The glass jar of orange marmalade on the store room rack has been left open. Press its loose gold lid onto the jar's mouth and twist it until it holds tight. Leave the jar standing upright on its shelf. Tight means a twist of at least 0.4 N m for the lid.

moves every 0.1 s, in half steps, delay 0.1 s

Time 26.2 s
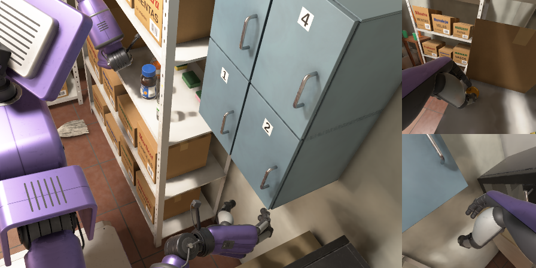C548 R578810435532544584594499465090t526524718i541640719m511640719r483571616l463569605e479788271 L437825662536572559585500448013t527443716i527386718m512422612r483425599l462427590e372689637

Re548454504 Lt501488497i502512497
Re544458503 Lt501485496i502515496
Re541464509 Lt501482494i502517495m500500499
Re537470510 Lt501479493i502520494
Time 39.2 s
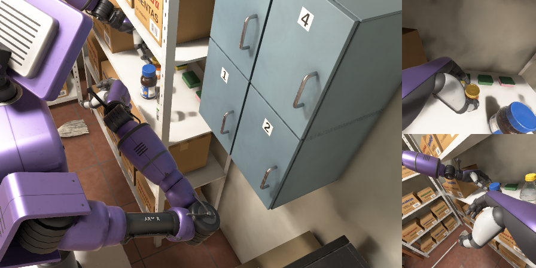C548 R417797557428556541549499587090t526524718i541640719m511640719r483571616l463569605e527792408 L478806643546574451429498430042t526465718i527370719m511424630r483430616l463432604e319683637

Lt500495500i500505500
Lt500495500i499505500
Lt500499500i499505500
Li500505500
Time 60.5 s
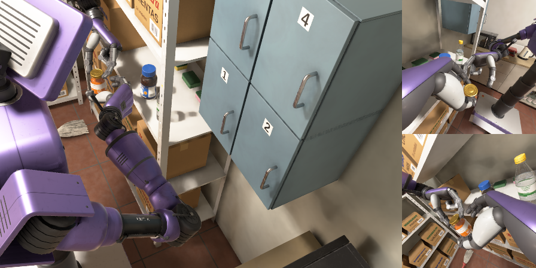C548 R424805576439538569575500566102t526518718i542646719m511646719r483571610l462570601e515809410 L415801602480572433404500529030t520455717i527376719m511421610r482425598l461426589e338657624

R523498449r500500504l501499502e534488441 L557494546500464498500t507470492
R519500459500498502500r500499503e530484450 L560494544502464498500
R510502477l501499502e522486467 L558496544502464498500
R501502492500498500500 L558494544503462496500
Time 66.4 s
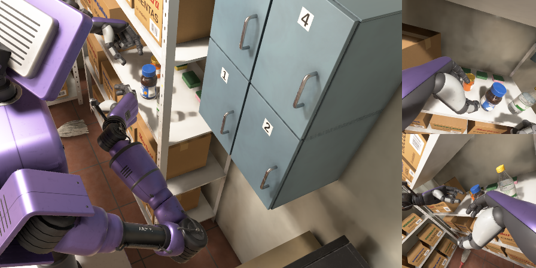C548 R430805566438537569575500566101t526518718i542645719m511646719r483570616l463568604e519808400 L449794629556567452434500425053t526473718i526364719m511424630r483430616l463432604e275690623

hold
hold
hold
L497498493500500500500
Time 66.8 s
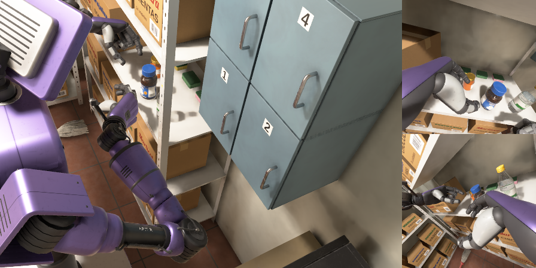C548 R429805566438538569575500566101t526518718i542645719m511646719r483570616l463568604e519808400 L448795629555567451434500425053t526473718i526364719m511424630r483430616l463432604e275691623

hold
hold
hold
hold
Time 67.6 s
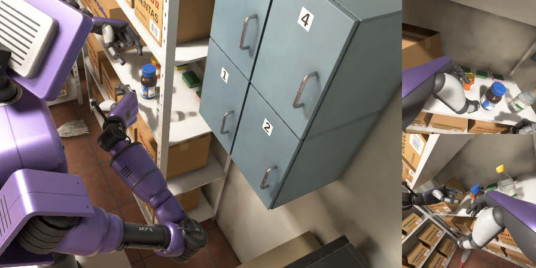C548 R430805566438538569575500566101t526518718i542645719m511646719r483570616l463568604e519808400 L448795628555567451434499425053t526473718i526364719m511424630r483430616l463432604e275690623

hold
hold
hold
hold
L497500495
done
